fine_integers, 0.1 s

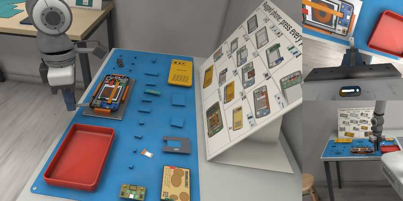R 391 120 52, 0 0 -100, 8 -100 0, 11. Camera 502 -311 407, 17 75 -64, 98 -18 5
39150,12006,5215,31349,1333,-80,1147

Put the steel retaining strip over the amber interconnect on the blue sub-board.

40634,12337,5326,30636,6740,-70,763
